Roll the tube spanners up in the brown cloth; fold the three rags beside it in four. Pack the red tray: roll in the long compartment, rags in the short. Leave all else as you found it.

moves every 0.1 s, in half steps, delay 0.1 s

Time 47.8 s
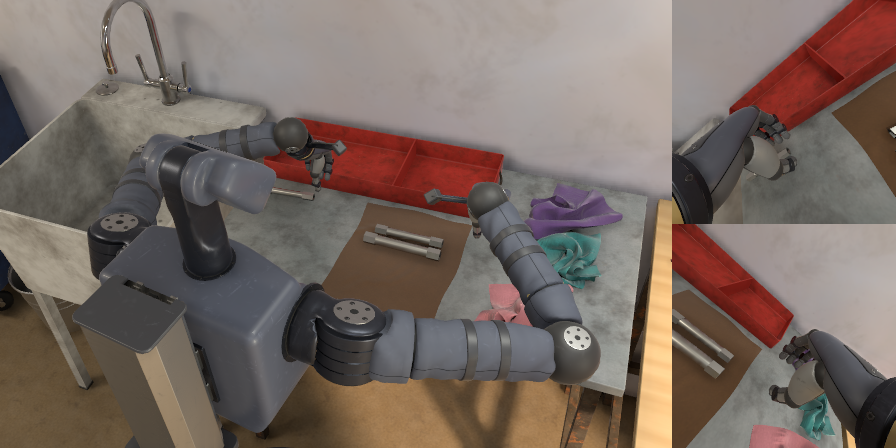C544 R560754517504599517524483596045t515517624i521577626m504577625r487577621l472579610e575722409 L474764569499600497466497406030t515475625i521431625m504431625r487430622l473428610e387727543

L446510532502496500500
L450512531502498500500
L453514528502498500500
L455514525502498500500
L459514524
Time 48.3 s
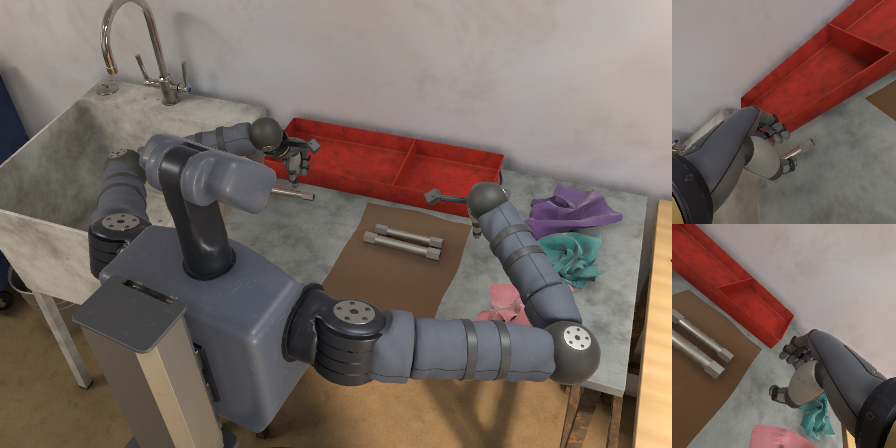C544 R560754517504599517524483596045t515517624i521577626m504577625r487577621l472579610e575722409 L459768578500600500468500405030t515475625i521431625m504431625r487430622l473428610e372728540

L464514523e469494491
L473510517500498500500
L485504508
hold
hold
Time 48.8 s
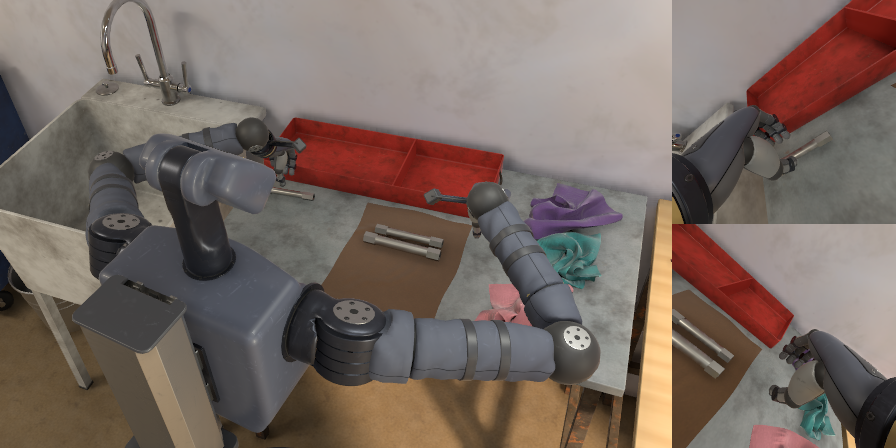C544 R560754517504599517524483596045t515517624i521577626m504577625r487577621l472579610e575722409 L453770582500600500469500405030t515475625i521431625m504431625r487430622l473428610e367728538

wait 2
L500508502502500500500r500501500
L500516502t500498500i500501500l500501500
L499524502502500500500t500499500m500501500
L499528502m500499500r500502500l500502500
L499528502t500495499i500503500m500501500
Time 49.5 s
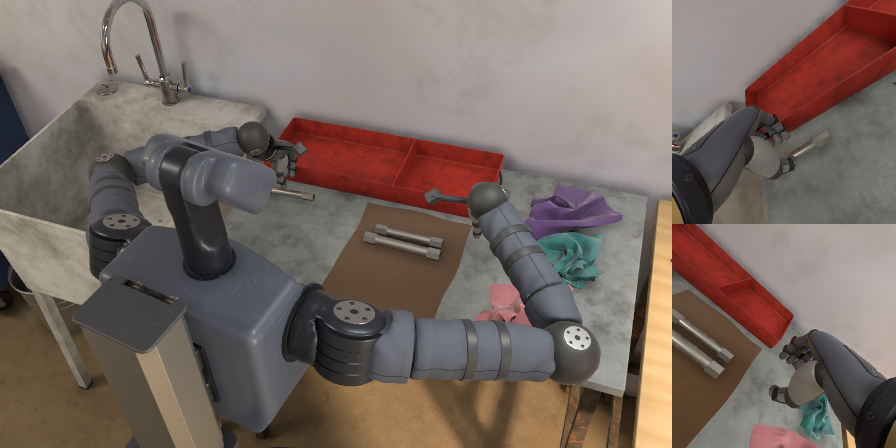C544 R560754517504599517524483596045t515517624i521577626m504577625r487577621l472579610e575722409 L453774583501600501469502405028t515474624i521432625m504431625r487431622l473429610e367730538

L498528500502500500500t500499500i500501500m500502500
L498528500t500496499i500502499m500501500
L500528500t500501500i500499500m500502500
L500524500
L500530500
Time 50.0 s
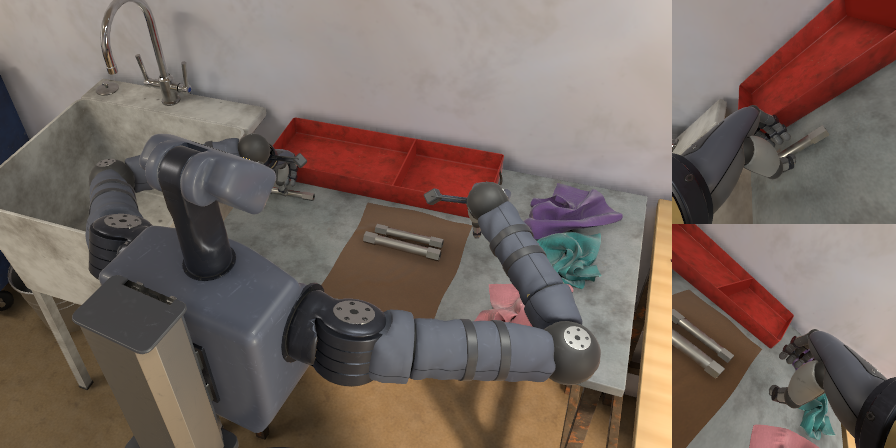C544 R560753517504599517524483596045t515517624i521577626m504577625r487577621l472579610e575722409 L453781583501600503469503405023t515472624i521434625m504433625r488433622l473430610e366733537

L501514504
hold
Lm500498501
hold
Lt500497500i500504500m500503500r500504500l500504500
L500504500t500498500i500502500m500501500
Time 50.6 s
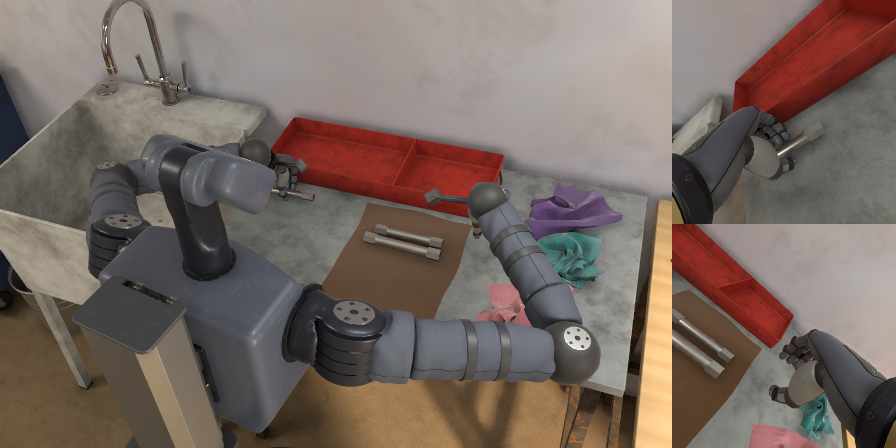C544 R560754517504599517524483596045t515517624i521577626m504577625r487577621l472579610e575722409 L453783583501600502469502405025t515473624i521433625m504433626r487433622l473430610e366734537

L500506500t501491498i500505499m500503499
Lt502483495i499508497m500504498
L499506502t502480494i499509497m500505498
Lt502483495r500504500l500504500
Li500509498
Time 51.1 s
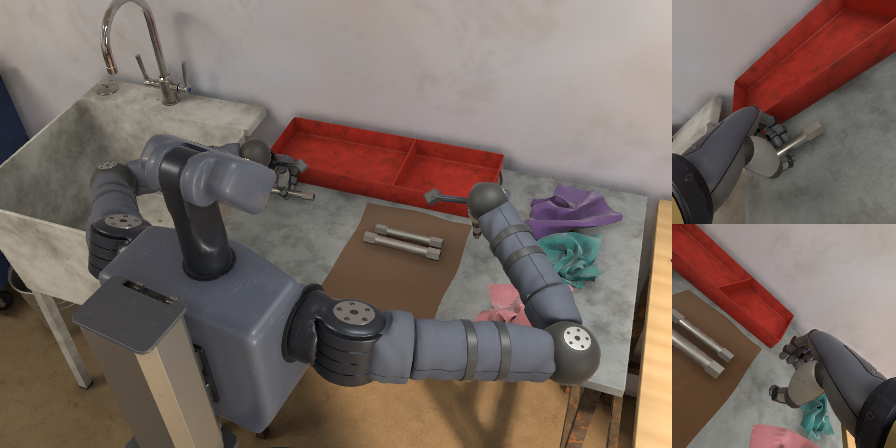C544 R560754517504599517524483596045t515517624i521577626m504577625r487577621l472579610e575722409 L453783583501600502469502405017t515468623i521437625m504436625r488436622l473434610e367734537

Lm500505498r500504499
L499506502t501484495i500510497m500505499r500504498l500502500
hold
L498508500
Lr501502500
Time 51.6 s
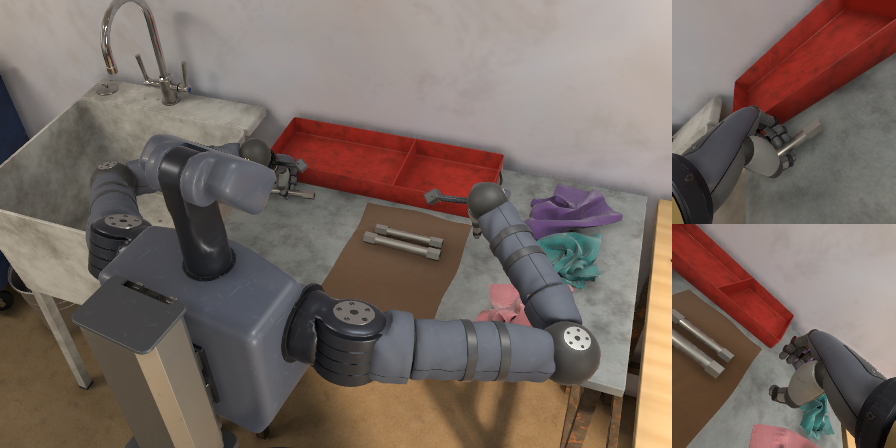C544 R560754517504599517524483596045t515517624i521577626m504577625r487577621l472579610e575722409 L453783583501600502469502405016t516468623i521437625m504437625r487439621l472439610e367734537

hold
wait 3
L500498498
L500488498
L499476496t499483495r500503499
L501466494
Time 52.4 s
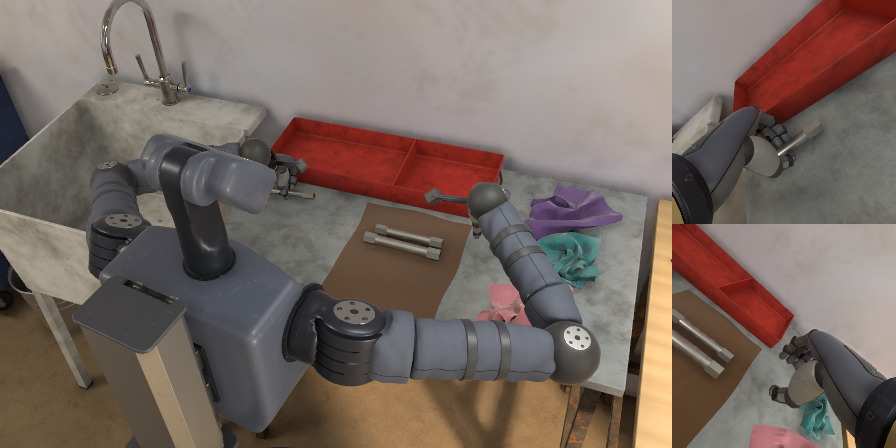C544 R560754517504599516524483596045t515517624i521577626m504577625r487577621l472579610e575722409 L453782583501600502469502405016t516468623i521437625m504437625r488439622l472439610e366733537

L501464494
L501466496e499482504
L499470496e499482504
L499476496
L500486498
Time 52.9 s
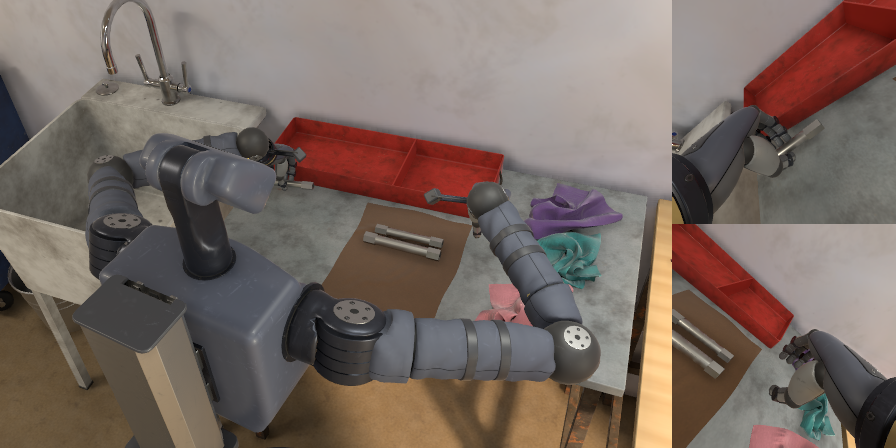C544 R560754517504599516524483596045t515517624i521577626m504577625r487577621l472579610e575722409 L453774582501600502469502405016t515468624i521437625m504437625r488439622l472439610e366730537

hold
hold
hold
L514494488
L530490478498502500500
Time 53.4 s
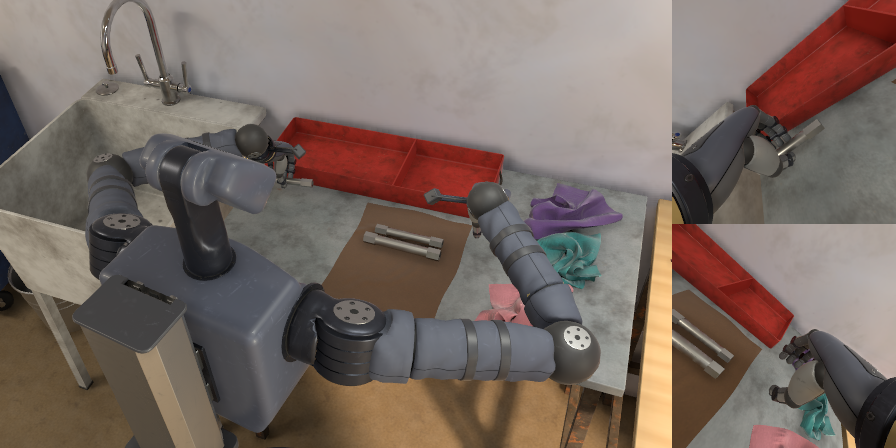C544 R560754517504599516524483596045t515517624i521577626m504577625r487577621l472579610e575722409 L453772581501600502469502405016t515468624i521437625m504437625r488439622l472439610e366729538

L539486474
L540486472
L544488471
L546488468498502500500
L550488467t498483494e546496511
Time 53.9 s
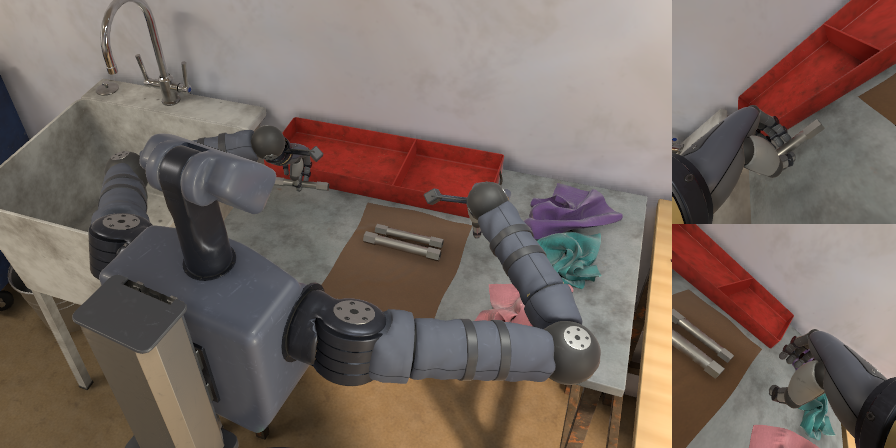C544 R560754517504599516524483596045t515517624i521577626m504577625r487577621l472579610e575722409 L464769573500600501468501405016t515468624i521437625m504437625r488439622l472439610e374730540

L553490464e550496511
L555492464500502500500
L555492464
L555494462498502500500
L557496462
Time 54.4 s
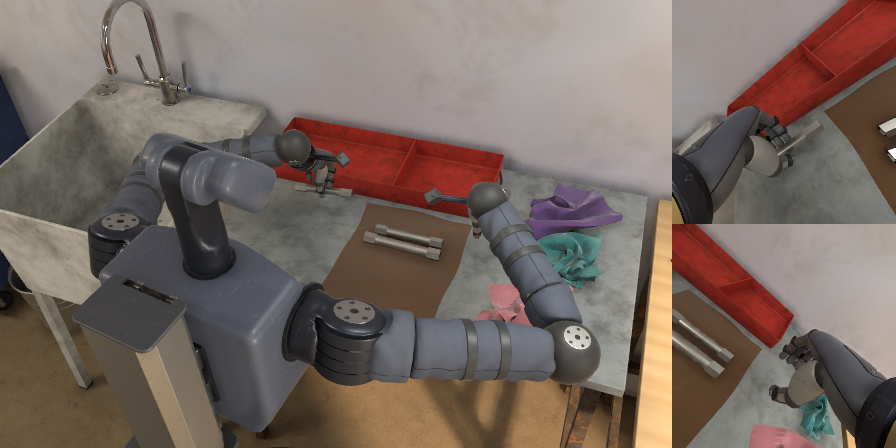C544 R560754517504599516524483596045t515517624i521577626m504577625r487577621l472579610e575722409 L479767563500600500466500406016t515468624i521437625m504437625r488439622l472439610e388730542

L558496461500502500500
L558498461500504500500e559498498
L558500461e559498496
L557502464500502500500e560498494
L557504464
